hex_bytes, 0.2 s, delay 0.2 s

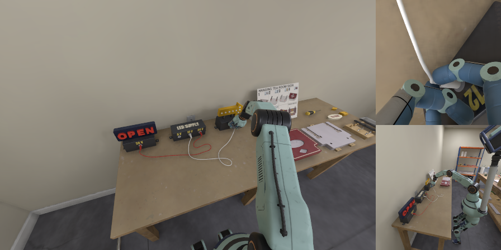R 359 674 709, -8 95 30, -27 -31 91, 15, tips 0 27 99, 9 -3 128, -10 -2 129. Base. Camera 709, 0 67 74, 100 0 0

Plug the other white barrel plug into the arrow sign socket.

7FE7997E2800800800E7C8008008008008008007F3800801800800800
